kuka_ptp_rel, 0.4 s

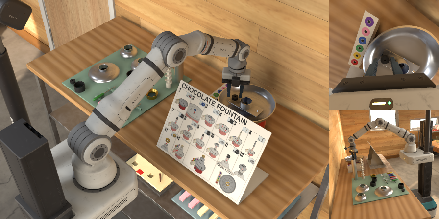R joints 6 53 68 -1 58 139, 734 -79 125, 0 -1 -100, 57 -82 1, 37. Torso joints 532. Base. Camera -453 -906 1384, 50 53 -68, 71 -71 -3

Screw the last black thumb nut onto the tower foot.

PTP_REL {A1 -4.88, A2 -6.88, A3 9.21, A4 0.01, A5 -2.33, A6 2.67}
